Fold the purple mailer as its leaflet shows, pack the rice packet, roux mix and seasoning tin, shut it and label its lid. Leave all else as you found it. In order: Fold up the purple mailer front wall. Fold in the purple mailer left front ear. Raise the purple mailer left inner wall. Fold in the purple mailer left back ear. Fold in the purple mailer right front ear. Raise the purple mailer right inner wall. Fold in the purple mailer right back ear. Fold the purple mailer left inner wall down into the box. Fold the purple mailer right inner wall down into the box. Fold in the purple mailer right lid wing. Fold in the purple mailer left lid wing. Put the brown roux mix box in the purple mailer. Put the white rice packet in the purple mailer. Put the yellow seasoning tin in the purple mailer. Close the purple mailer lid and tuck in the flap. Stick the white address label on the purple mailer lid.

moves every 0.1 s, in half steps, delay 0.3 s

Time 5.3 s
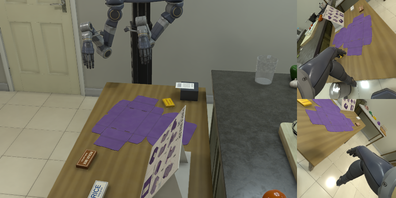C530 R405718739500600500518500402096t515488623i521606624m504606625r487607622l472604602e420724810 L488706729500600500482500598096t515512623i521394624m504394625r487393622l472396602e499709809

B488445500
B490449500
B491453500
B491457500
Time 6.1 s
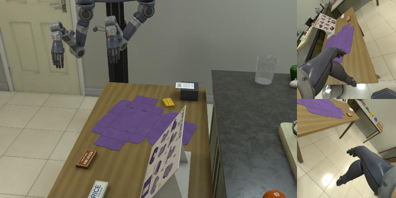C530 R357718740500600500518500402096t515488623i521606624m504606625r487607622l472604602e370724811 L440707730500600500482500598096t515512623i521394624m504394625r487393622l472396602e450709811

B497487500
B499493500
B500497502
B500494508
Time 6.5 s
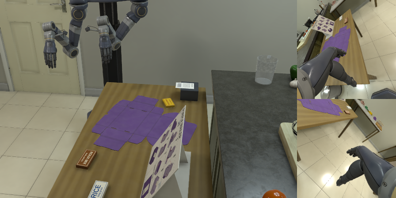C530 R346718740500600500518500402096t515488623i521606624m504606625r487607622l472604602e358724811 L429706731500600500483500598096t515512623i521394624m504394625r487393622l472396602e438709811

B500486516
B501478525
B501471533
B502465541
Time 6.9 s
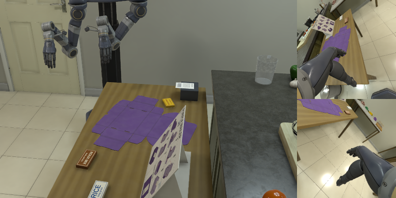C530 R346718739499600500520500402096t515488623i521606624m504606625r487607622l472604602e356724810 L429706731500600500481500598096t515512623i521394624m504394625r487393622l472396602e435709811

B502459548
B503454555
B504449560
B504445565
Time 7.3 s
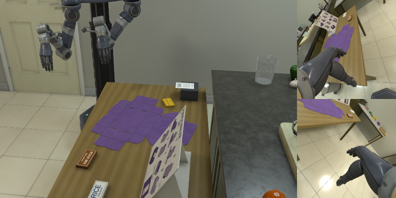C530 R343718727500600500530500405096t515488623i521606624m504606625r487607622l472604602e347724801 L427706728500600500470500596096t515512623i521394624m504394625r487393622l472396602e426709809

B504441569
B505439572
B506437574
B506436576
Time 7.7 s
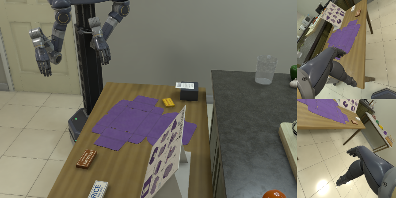C530 R344718706500600500548500412096t515488623i521606624m504606625r487607622l472604602e334724780 L425706723500600500453500588096t515512623i521394624m504394625r487393622l472396602e410709803

B505436576
B505437575
B505439572
B505441569
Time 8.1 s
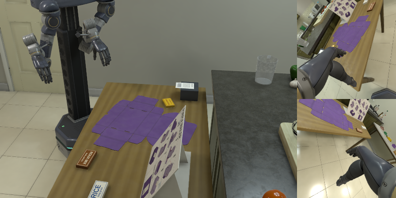C530 R349718682500600500567500425096t515488623i521606624m504606625r487607622l472604602e323724752 L425706717500600500434500575096t515512623i521394624m504394625r487393622l472396602e392709791

B505445566
B504449562
B503453556
B502458549
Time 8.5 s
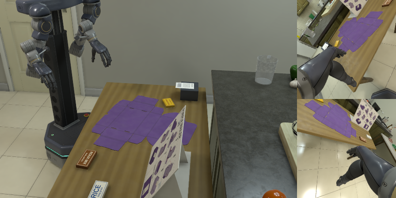C530 R359718660500600500581500442096t515488623i521606624m504606625r487607622l472604602e318724722 L426706711500600500419500559096t515512623i521394624m504394625r487393622l472396602e377709776

B502464542
B501471534
B501478526
B501485518
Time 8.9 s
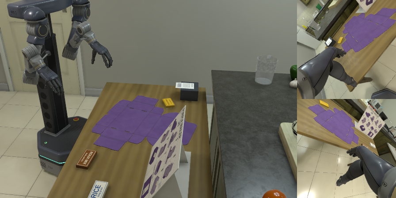C530 R371718646500600500590501456096t515488623i521606624m504606625r487607622l472604602e320724699 L428706707500600500410500545096t515512623i521394624m504394625r487393622l472396602e369709762

B500492510
B501496503
B505492500
B511482499
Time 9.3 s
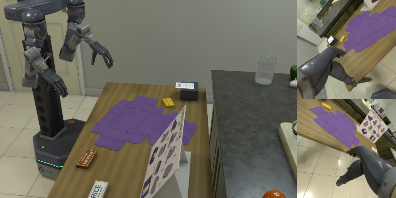C530 R376718640500600500593501463096t515488623i521606624m504606625r487607622l472604602e322724688 L429706705500600500408500538096t515512623i521394624m504394625r487393622l472396602e365709755

B517471500
B522463500
B526456500
B530451500
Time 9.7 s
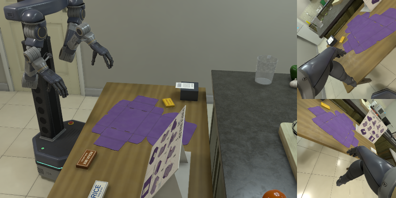C530 R377717636500600499593500463096t515488623i521606624m504606625r487607622l472604602e323724683 L429706701500600500407500538096t515512623i521394624m504394625r487393622l472396602e366709751

B532447501
B533445501
B534445500
B534446500
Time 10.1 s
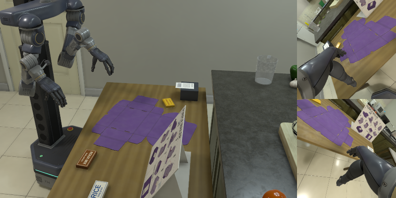C530 R381718611500600500593500463096t515488623i521606624m504606625r487607622l472604602e326724662 L433706676500600500407500538096t515512623i521394624m504394625r487393622l472396602e369709729

B532448500
B529452500
B525458500
B520465500
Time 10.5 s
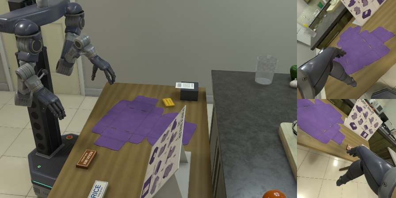C530 R386718583500600500593500463096t515488623i521606624m504606625r487607622l472604602e331724634 L438706648500600500407500538096t515512623i521394624m504394625r487393622l472396602e374709701

B516474500
B511483500
B505492500
hold
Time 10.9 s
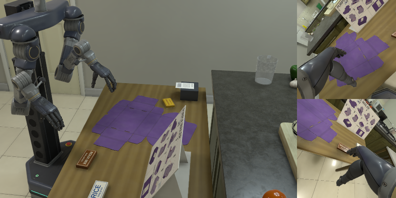C530 R389718562500600500593501463096t515488623i521606624m504606625r487607622l472604602e334724612 L441707628500600501407500538096t515512623i521394624m504394625r487393622l472396602e377709679

hold
hold
hold
hold
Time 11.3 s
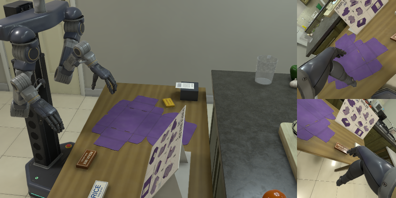C530 R389718559500600500593500463096t515488623i521606624m504606625r487607622l472604602e335724607 L441706625500600500407500538096t515512623i521394624m504394625r487393622l472396602e378709674

hold
hold
hold
R499502503 L499502503
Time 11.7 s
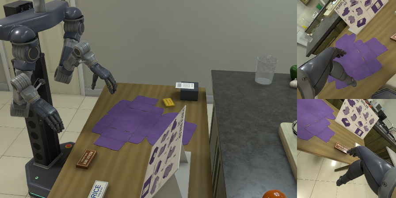C530 R389718559500600500593500463096t515488623i521606624m504606625r487607622l472604602e335724607 L441707624500600500407500538096t515512623i521394624m504394625r487393622l472396602e378709674

R499512503e500514500 L499514503e500514500
R499528503e498530496 L499530503e499530498
R499542503e500542500 L499542503e500542500
R498550501e504546509 L498548501e502546504
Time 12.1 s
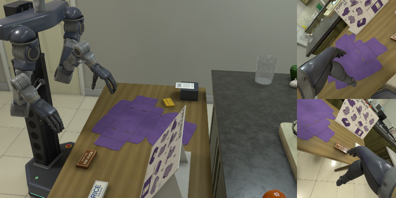C530 R389719559500600500593500463096t515488623i521606624m504606625r487607622l472604602e335724607 L441707624500600500407500538096t515512623i521394624m504394625r487393622l472396602e378709674

R499548503e504544509 L499548503e500546504
R499542503e501542502 L499542503e500542500
R499532503e496538491 L499532503e500536496
R499518503e493528483 L499518503e501526491
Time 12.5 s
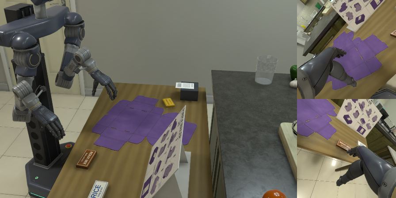C530 R389729559500600500593500463096t515488623i521606624m504606625r487607622l472604602e336733608 L441717624500600500407500538096t515512623i521394624m504394625r487393622l472396602e378717675

hold
hold
hold
hold
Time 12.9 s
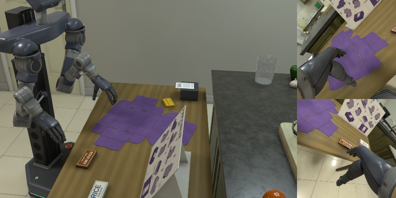C530 R389735559500600500593500463096t515488623i521606624m504606625r487607622l472604602e335741607 L441723624500600500407500538096t515512623i521394624m504394625r487393622l472396602e378725674

hold
Lm500501500
Li498500500m500515500r500508501l500501501
Li496500500m500547485r500538496l502520507
Li495500500m501555465r502563471l505552499
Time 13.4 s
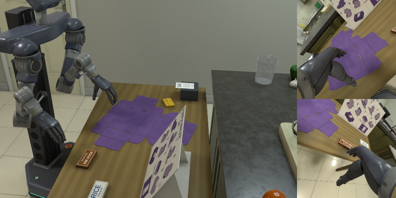C530 R389735559500600500593500463096t515488623i521606624m504606625r487607622l472604602e335741606 L441723624500600500407500538096t515512623i521394624m504394625r487393622l472396602e378726674

Lm502543453r502555450l507563472
Li498500500m502519463r502528451l505543452
Lr501506472
Ll500500481
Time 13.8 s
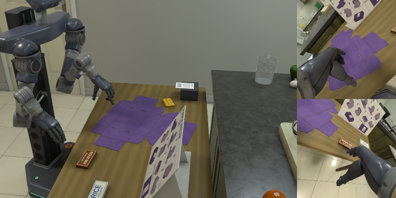C530 R389735559500600500593500463096t515488623i521606624m504606625r487607622l472604602e335741606 L441723624500600500407500538077t515512623i517395624m505446602r488446607l475432608e378726674

Lr500499497
Rm500499500 Lr500500498l501500498
Ri498500500m500485500r500492501l500499501
Ri496500500m500453485r500462496l502480507 Lr500500499
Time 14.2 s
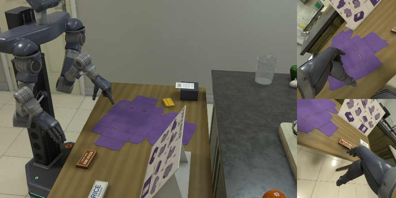C530 R389735559500600500593500463096t515488623i521606624m504606625r487607622l472604602e335741606 L441723624500600500407500538072t515512623i516395624m506457575r490460568l478461561e378726674

Ri495500500m501444465r502437471l505448498
Rm502457453r502445450l507437471
Ri498500500m502481463r502472451l505457452
Rr501495472
Rl500500481
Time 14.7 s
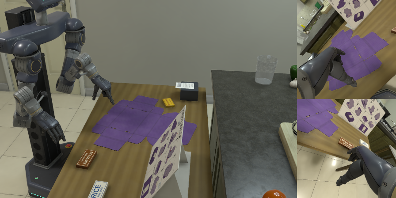C530 R389735559500600500593500463081t515488623i518606624m504562612r487568617l474582609e335741606 L441723624500600500407500538072t515512623i516395624m506457575r490460566l479461560e378726674

Rr500501497
Rr500500498 L501498502
L502496499497500499500
L506490498495500498500
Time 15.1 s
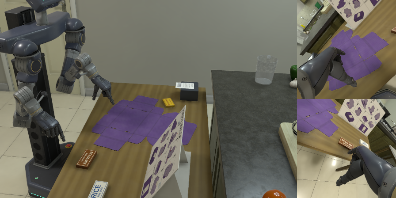C530 R389735559500600500593500463071t515488623i516605624m506543575r490540568l478539562e335741607 L441723624500600500407500538072t515512623i516395624m506457575r490460566l479461560e378726674

L511482495492500497500e516500498
L517474493490500496500e526502496
L520468492487500495500e528502495
L521460489484500492500e533500495
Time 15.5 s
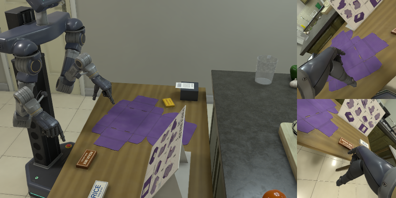C530 R389735559500600500593500463071t515488623i516605624m506543575r490540566l478538560e335741607 L442722624501600499407501538072t515512623i516395624m506457575r490460566l479461560e378725673

L525454488481502491500e540500497
L528448489481502491500e545500499
L529444490478502489500e552498500
L529440490478504488500e555500503
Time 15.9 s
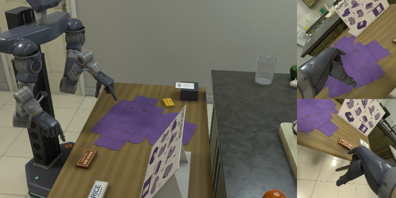C530 R389735559500600500593500463071t515488623i516605624m506543575r490540566l478538560e335741606 L447715621505599489408509537072t515512623i516395624m506457575r490460566l479461560e384726672

L527440493479506485500e559500508
L526438494481508484500e564500513
L523440497481508484500e568500518
L520442502482510483500e570498523
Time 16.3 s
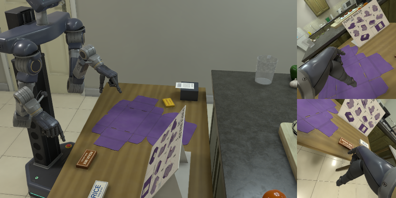C530 R389735559500600500593500463071t515488623i516605624m506543575r490540566l478538560e335741607 L454703617513596474410522537072t515512623i516394624m506457575r490460566l479461560e395725672

L519448505486510482500e572498529
L519454509489510483500e573496535
L517462515491510484500e571494540
L517468519495510483500e569492547
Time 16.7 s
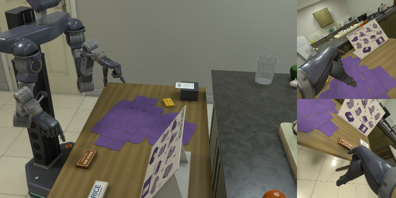C530 R389735559500600500593500463071t515488623i516605624m506543575r490540566l478538560e335741607 L459690616522589460416538538072t515512623i516394624m506457575r490460566l479461560e410725676

L515478522499510483500e570492554
L516488524505512485500e566490560
L516500528507510486500e560488566
L513510531510510487500e554490573
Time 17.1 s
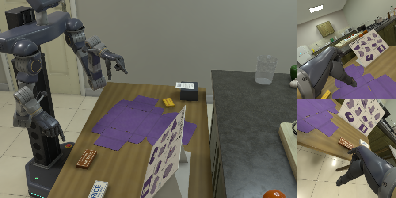C530 R389735559500600500593500463071t515488623i516605624m506543575r490540566l478538560e335741607 L464681618531583453425551542072t515512623i516394624m506457575r490460566l479461560e426724685

L511522532511510491500e547488578
L510532535516508496500e542488580
L508542540516508498500e533488581
L507550543518508501500e526488584
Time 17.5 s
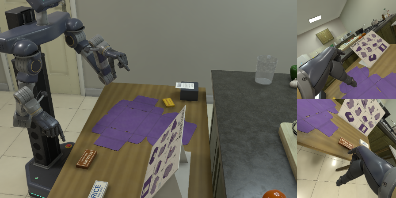C530 R389735559500600500593500463071t515488623i516605624m506543575r490540566l478538560e335741606 L467681623536582455435556550072t515512623i516394624m506457575r490460566l479461560e439721699

L506556545519506505500e519486583
L502560547518506508500e512486582
L499562550519504509500e506488578
L495562552518504512500e500488574
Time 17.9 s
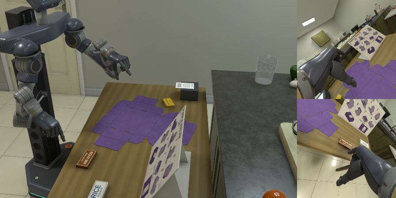C530 R389735559500600500593500463071t515488623i516605624m506543575r490540566l478538560e335741606 L469691631535586463439551561072t515512623i516394624m506457575r490460566l479461560e447719717

L493562551516502513500e497488571
L492560549516502513500e493488563
L490554549515500515500e491488558
L487550547513500516500e489488552
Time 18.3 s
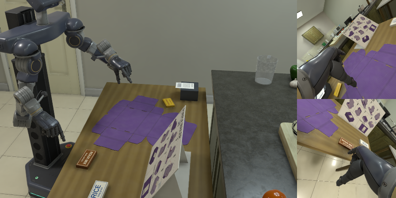C530 R389735559500600500593500463071t515488623i516605624m506543575r490540566l478538560e335741607 L469705642528593475438537569072t515512623i516394624m506457575r490460566l479461560e448716734

L486544540511500515500e488490544
L487536536509500511500e487492538
L487530531508498510500e489494531
L487526527506498510500e491494525
